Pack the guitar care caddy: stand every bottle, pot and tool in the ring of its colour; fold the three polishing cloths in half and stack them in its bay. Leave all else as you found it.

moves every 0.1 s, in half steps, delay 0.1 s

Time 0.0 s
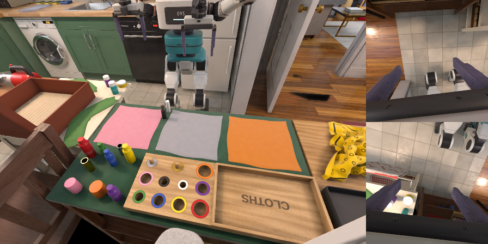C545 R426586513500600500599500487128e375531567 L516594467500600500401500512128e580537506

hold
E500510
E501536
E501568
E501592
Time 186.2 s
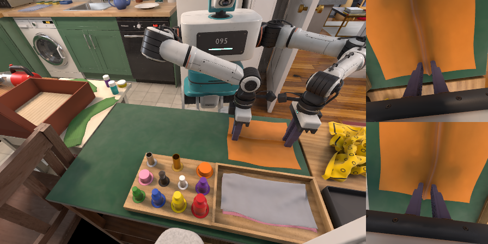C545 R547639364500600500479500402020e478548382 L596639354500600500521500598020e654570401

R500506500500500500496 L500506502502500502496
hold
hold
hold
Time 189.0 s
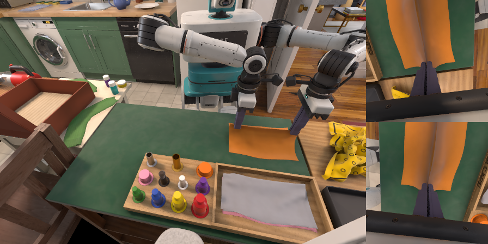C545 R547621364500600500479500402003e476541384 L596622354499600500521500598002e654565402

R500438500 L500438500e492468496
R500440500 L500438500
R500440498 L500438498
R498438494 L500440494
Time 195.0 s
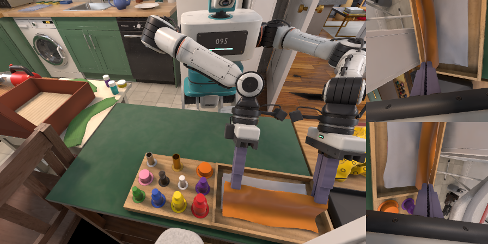C545 R529615301488581443484442420003e480542384 L578615290488581443517559579002e634566386

R504520522 L504522520
R504520520 L504520520
R504520520 L504520520e516500510
R504522522 L504522520
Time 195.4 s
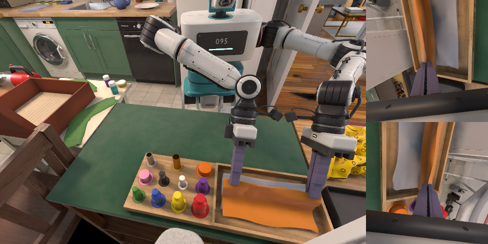C545 R530619305487581443483442420003e479542384 L579619294488581443517559579002e638568388

R504520520 L504520522
R504520520 L504520522
R504522520 L504520520
R504522520 L504522520
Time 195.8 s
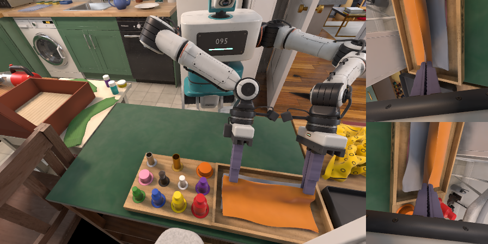C545 R531624310487581443483442420003e479542384 L580624299488581443517559579002e641569390

R504520520 L504522520
R502516518 L504518516
R502514514 L504514512
R502510508 L502508508
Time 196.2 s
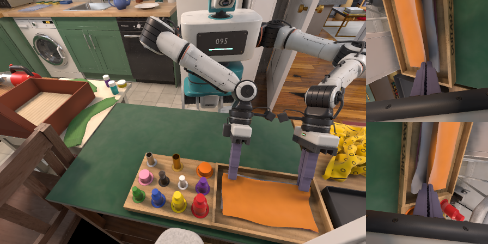C545 R531628314488581443483442420003e479542384 L581628303488581443517558579002e644571392

R500506506 L500504506
hold
R500500500
hold
hold
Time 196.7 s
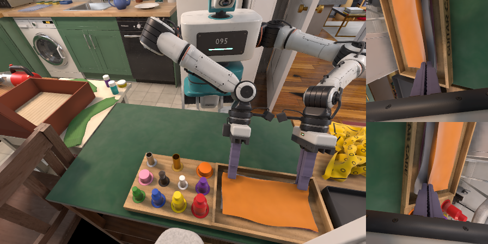C545 R532629315488582443483442420003e479543383 L581629304488581443517558579002e645571393

R500500502498502498500 L500500502500502498500
R500500504 L502500504
R502500506 L502500506
R502500508 L504500506
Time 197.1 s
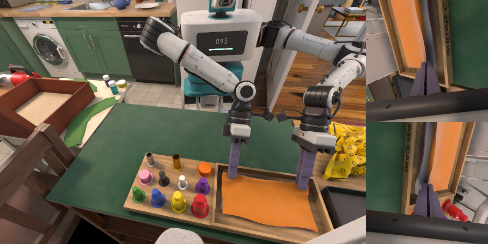C545 R532629315488581443482442421003e479543384 L581629304488581443518558579002e645571393

R502500506 L502500506
R502498504 L502500506
hold
hold
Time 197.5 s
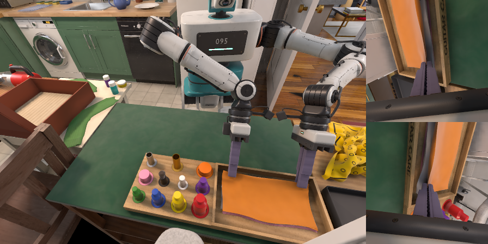C545 R532629316488581443482442421003e479542384 L582629306488581443518558579002e646571394

hold
R500500500500500500516 L500500500500500500516
hold
hold
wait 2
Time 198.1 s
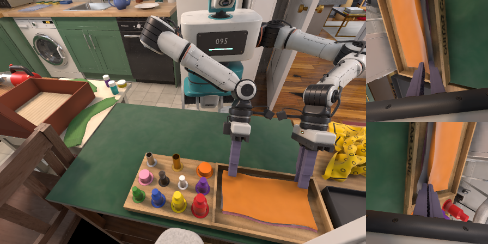C545 R532629317488581443482442421013e479542384 L582629306488581443518558579019e646571394

hold
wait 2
R500496502 L500496502
R500492506 L500492506
R502482514 L502482514
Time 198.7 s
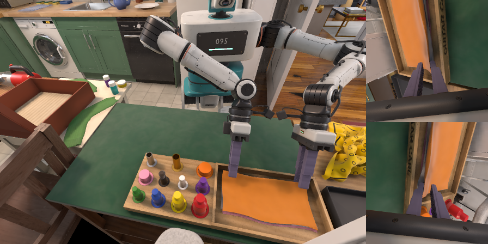C545 R532628317488581443482442421019e479542384 L582628306488581443518558579018e646571394

R504474520 L504474520
R506466522 L504466524
R506464526 L506464524
R504462526 L506462526
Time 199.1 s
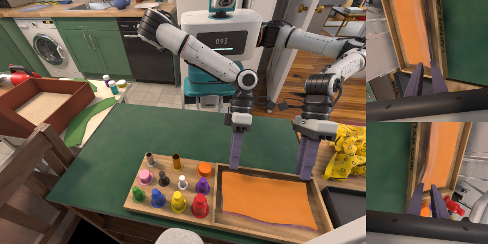C545 R533622321488581443482442421019e478538385 L582622311488581443518558579018e649569396

R504462528 L506462528
R506462528 L504462526
R506462524 L504464526
R504470522 L504468522
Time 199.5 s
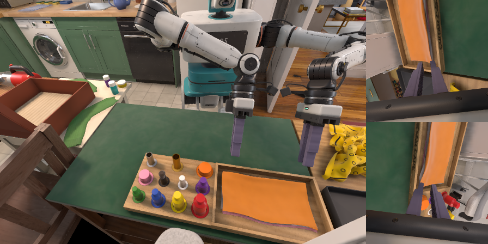C545 R535614327488581443482442421019e476532388 L584614317488581443518558579018e652566399

R502476518 L504476516e508482510
R502484512 L502486512
R502490506 L502490506
L500496502
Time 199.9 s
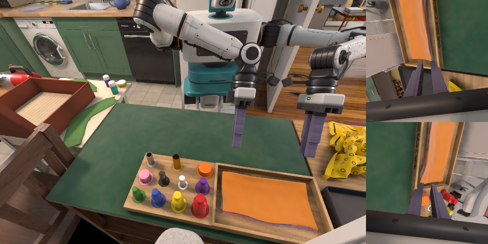C545 R535609331488581443482442421019e476529390 L585609320488581443518558579018e654563401

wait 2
L500500500
R498500502500500500505 L500500502500500500504
R494498506 L502498504502500500500
R486494512502500500519 L506494508504500500519
